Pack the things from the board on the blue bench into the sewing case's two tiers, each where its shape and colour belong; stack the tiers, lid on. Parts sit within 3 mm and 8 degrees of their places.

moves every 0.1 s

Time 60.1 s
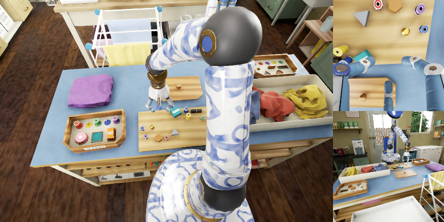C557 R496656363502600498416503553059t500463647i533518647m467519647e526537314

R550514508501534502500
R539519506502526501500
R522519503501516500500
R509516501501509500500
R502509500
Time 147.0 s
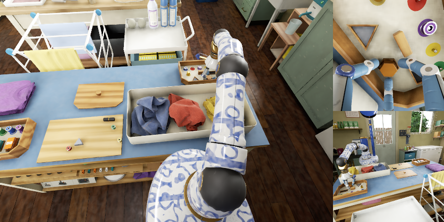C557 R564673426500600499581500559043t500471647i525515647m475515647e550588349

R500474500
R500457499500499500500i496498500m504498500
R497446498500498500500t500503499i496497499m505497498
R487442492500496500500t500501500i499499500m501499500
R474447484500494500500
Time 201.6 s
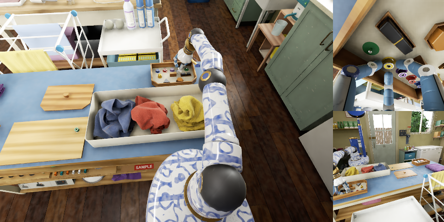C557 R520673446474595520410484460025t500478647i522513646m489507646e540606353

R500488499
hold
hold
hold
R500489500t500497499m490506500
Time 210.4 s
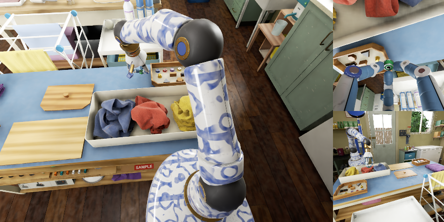C557 R473636404509594532426485566013t500483646i515509646m493504641e515548325

R551500538500511499500
R551499538500511500500
R552499538500511500500
R550500538500510499500
R550500538500510499500
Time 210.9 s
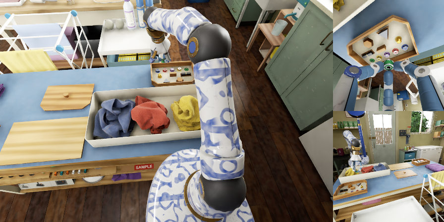C557 R500636424515595528440486579013t500483646i515509646m493504641e523555334

R550501538501510499500
R550504537501510500500
R550509536501509500500
R546521535500508500500
R540533531500508499500
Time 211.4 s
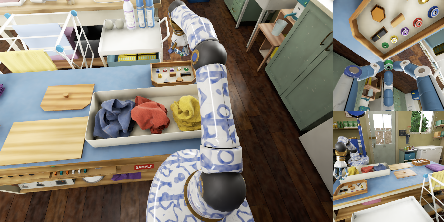C557 R525642442519595525454487588013t500483646i515509646m493504641e529573346

R529546523501508499500
R519553515501507499500
R509551508501505499500
R503545504
R500531501501501500500
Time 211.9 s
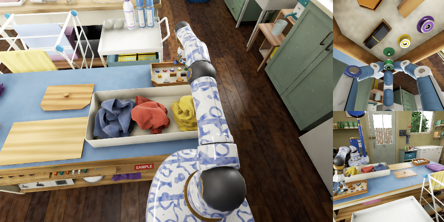C557 R533666447523595523462487592013t500483646i515509646m493504641e529597352

R499519500
R499509500
hold
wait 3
R501500500
R502501500
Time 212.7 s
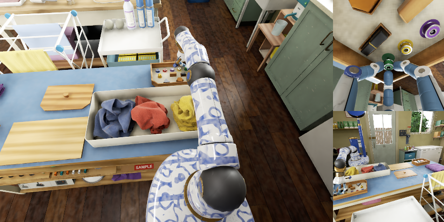C557 R533670447523595523462486592013t500483646i515509646m493504641e529599353

R502503500
R501504500
R500505500
R500505500
R500505500
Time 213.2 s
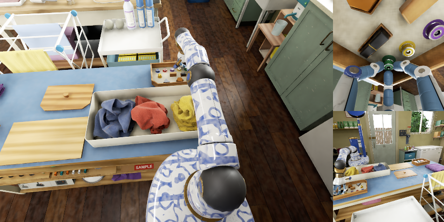C557 R533672447523595523462486592013t500483646i515509646m493504641e529600353

R500505500
hold
R500501500
hold
hold
Rt500496500i503502500m499501502
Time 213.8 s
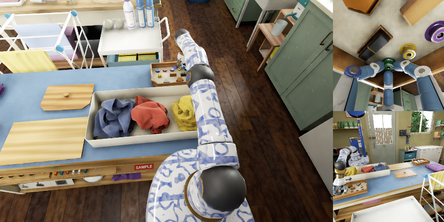C557 R533674448523595523462486592013t500483646i515509646m493504641e529601353

Rt500497499
Rt500497499
Rt500497500i503501500m498501502
Rt500498501i502501500
Rm498501502
Ri500500501m498501502
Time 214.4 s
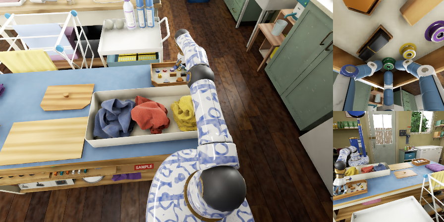C557 R533674448523595524462486592022t500478646i519511646m489506646e529601353

hold
Rt500501501m499501501
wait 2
Rt500499499i501499500
R500499500
R500493500t500498499
R500486500t500499500
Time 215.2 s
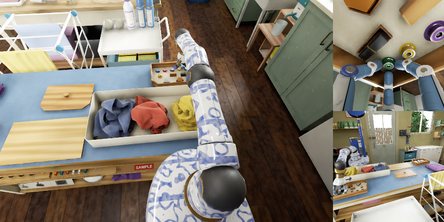C557 R533672447523595523462486592022t500478646i519510646m489507646e529601353

R500489499i500501500
Rt500500501
R500499500
hold
hold
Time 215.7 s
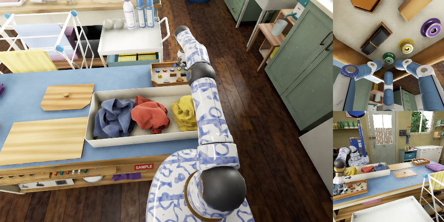C557 R533670447523595523462486592023t500477647i519511646m489507646e529599353

R500488500t500499500i502501500m490505500
R498477498500501501500
R487469491497505505500
R474471483493509509500
R464482478492511512500m499501500
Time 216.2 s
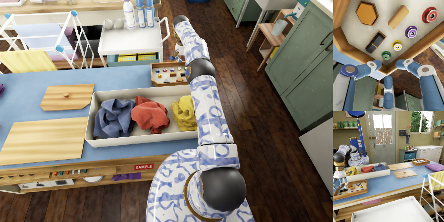C557 R526658443516597517471488595032t500476647i521512646m479511646e527594352

R461495475491513514500
R465509477492512513500
R470520481494510512500
R482522488496506508500
R494517495498503504500
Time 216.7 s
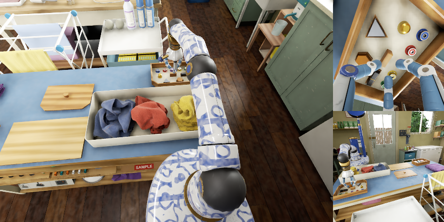C557 R511664434500600506489495599032t500476647i521512646m479512646e527590351

R499511499
hold
hold
hold
R500507500
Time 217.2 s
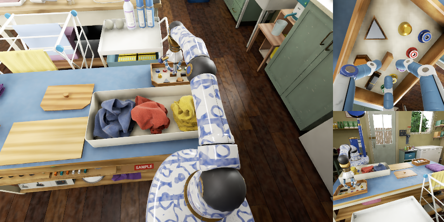C557 R511666434499600505489495599032t500476647i521512646m479512646e527591351

R500514500
R500516500
R500512501
hold
R500502500
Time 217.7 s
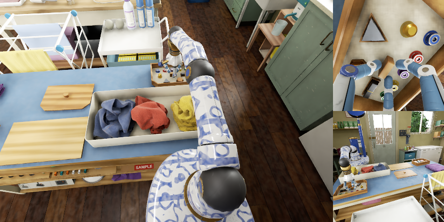C557 R511672434499600505489495599032t500476647i521512646m479512646e527595352

hold
hold
Rt500503500i498499500m502499500
Rt500505500i496498500m504498500
Rt500505500
Rt500505500i496497500m504498500
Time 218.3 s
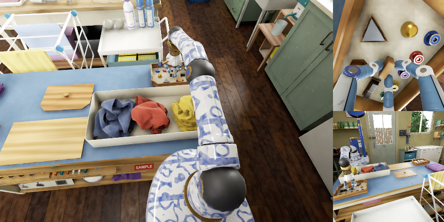C557 R511672434499600505489495599025t500480647i518511647m483510647e527595352

Rt500499500i496497500m504498500
Rt500499500i496497500m504497500
Ri495497500m499500500
Ri495497500
Ri495497500m498501500
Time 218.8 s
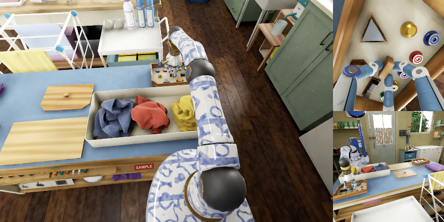C557 R511672434499600505489495599021t500479647i513508648m484510647e527595352

Ri494496499
Ri494496499
Ri494495499
Ri494495499
Rt500506497i493494495m506496497
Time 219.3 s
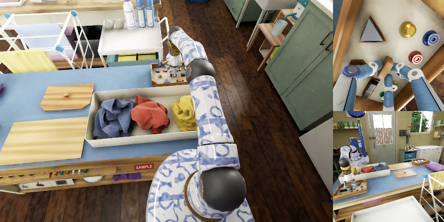C557 R511672434499600505489495599018t500478647i508506648m483510647e527595352

Rt500517493i481488486m518489490
Rt500526486i472482475m528484480
Rt500527484i473481473m526485479
Rt500527485m524485481
Ri474480475
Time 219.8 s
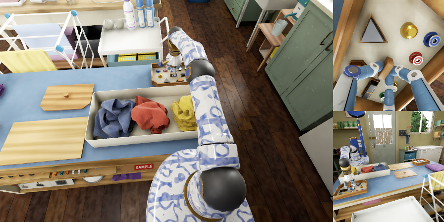C557 R511673434499600505489495599008t500482646i502506645m492507643e527595352

Ri475480475
hold
hold
hold
R500498500
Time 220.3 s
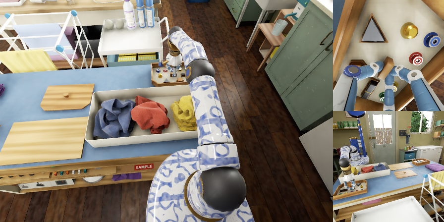C557 R511673434499600505489495599008t500481646i502506645m492506643e527595352

R500497500
hold
hold
hold
R501488500
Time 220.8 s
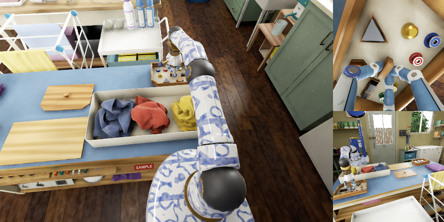C557 R511672434499600505489495599008t500481646i502506645m492506643e527595352

R501475500
R500458500
R500445499
R500437498
R499437497
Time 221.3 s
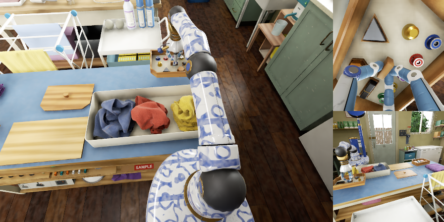C557 R511647434499600506490494599008t500481646i502506645m492506643e526587350

R493442492500500500500
R484451485
R474466475
R465482466500499500500
R460492460e501451474
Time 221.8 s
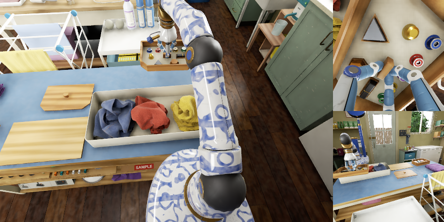C557 R499630423500600506489494599008t500481646i502506645m492506643e524569343

R457495457499499501500
R456497456
R455498456499499500500
R456499456499498500500
R455499456
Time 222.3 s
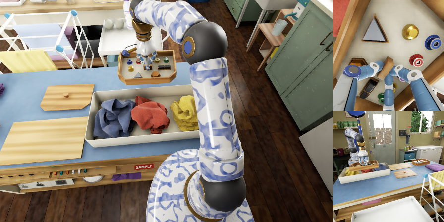C557 R476630400499600506487494599008t500481646i502506645m492506643e520552330

R455498457499499500500
R455497457499498500500
R455498456
R456499456
R456498457499499501500
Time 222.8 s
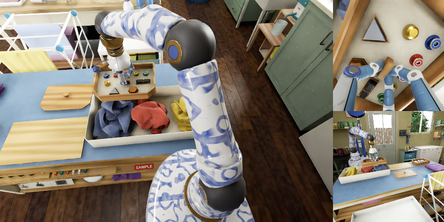C557 R452629378499600505485495599008t500481646i502506645m492506643e511546321

R456498457
R456498456499498500500
R456498456
R456499457e478505492
R456500458499499500500
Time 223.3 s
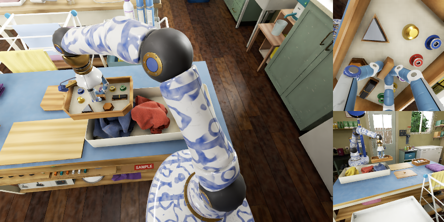C557 R429629356499600505483495598008t500481646i502506645m492506643e500546315

R460501461
R466502467
R477504476500499501500
R486505485
R493503493
